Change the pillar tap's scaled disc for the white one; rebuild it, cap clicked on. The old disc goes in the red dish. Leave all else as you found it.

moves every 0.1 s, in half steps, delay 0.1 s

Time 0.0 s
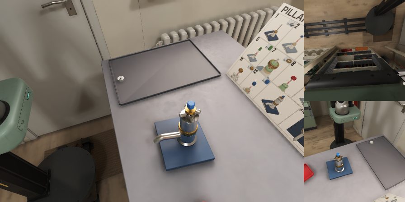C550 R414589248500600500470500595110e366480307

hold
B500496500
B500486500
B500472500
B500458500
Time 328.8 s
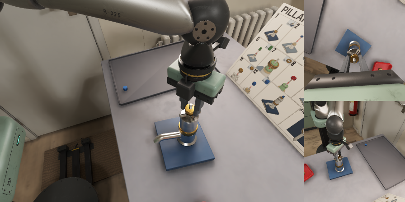C550 R518592314500600500577500436026e429515319

hold
hold
hold
R500500500500488500500
R500500500500466500500
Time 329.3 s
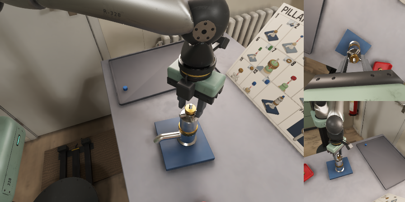C550 R518592314500600500577500437039e429515319

R500500500500440500500
R500500500500416500500
R500500500500402500500
R500500500500398500500
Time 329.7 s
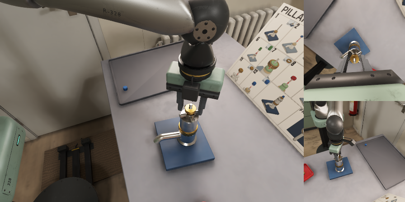C550 R518592314500600500599500483039e429513315

R500500500500396500500
R500500500500396500500
R501500498500396500500
R501500498500396500500
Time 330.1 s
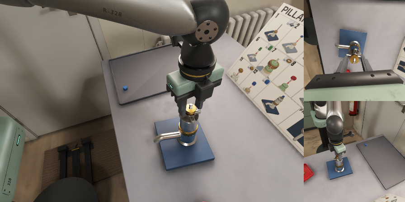C550 R518592314500600500581500559039e430511309

R500500500500396500500
R499500502500396500500e503496484
R500500500500398500500
R500500500500398500500
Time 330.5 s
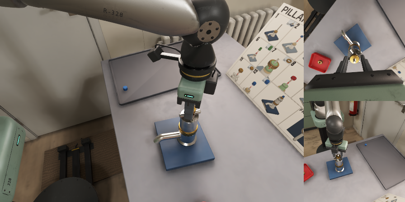C550 R517592314500600500515500599039e431510305

R501498498500396500500
R500500500500396500500
R499502502500396500500
R500500500500396500500
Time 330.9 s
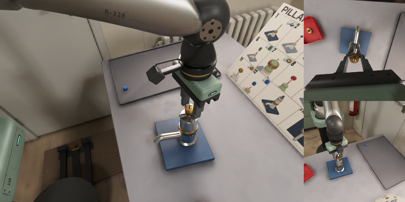C550 R518592314500600500440500580039e432509299

R500500500500398500500
R500500500500398500500
R500500500500396500500
R500500500500396500500
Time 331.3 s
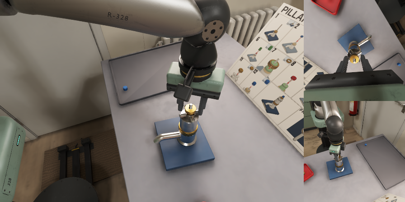C550 R518592314500600500401500514039e433509294

R500500500500396500500
R500500500500396500500
R500500500500398500500
R500500500500398500500
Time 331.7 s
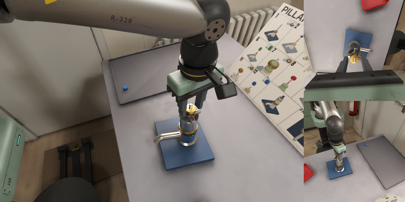C550 R518592314500600500421500439039e434509289

R500500500501408498500
R500500500501430498500
R500500500500456500500
R500502500499480502500
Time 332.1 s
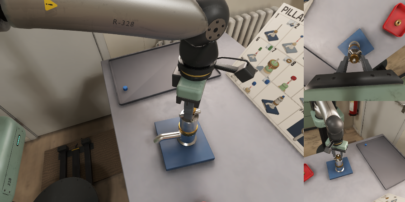C550 R517592314500600500471500404039e435509285

R501500498500496500500
hold
hold
hold
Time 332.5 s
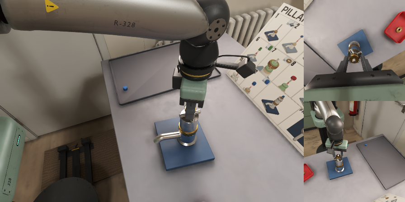C550 R518592314500600500475500403039e435509285

R499500502500500500461
hold
R500500500
hold
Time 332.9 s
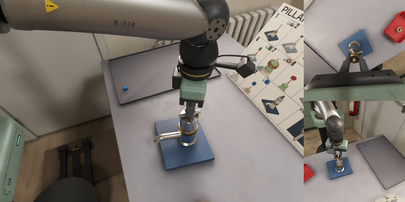C550 R518592314500600500475500403026e435509285

R500500500500512500500
R500500500500534500500e498498514
R500502500500560500500
R500502500500584500500
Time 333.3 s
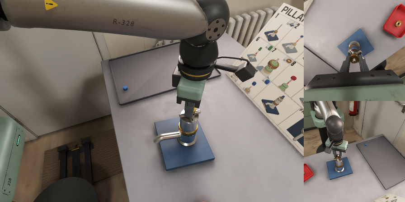C550 R518592314500600500452500413026e435509287

R500502500500598500500
R500502500500602500500
R500502500500604500500
R500502500500604500500
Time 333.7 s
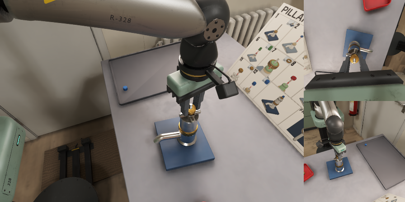C550 R518592314500600500404500471026e433509292

R500502500500604500500
R500502500500604500500
R500502500500604500500
R500502500500602500500
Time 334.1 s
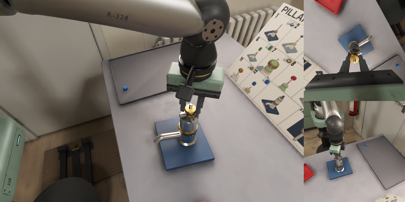C550 R518592314500600500412500548026e432508297

R500502500500602500500
R500502500500604500500
R500502500500604500500e495504530
R500502500500604500500
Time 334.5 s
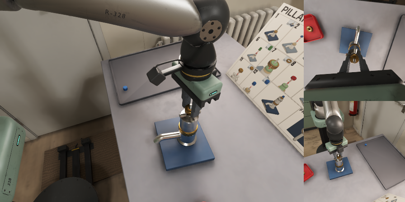C550 R518592314500600500472500596026e431509302

R500502500500604500500
R500502500500604500500
R500502500500604500500
R500502500500604500500
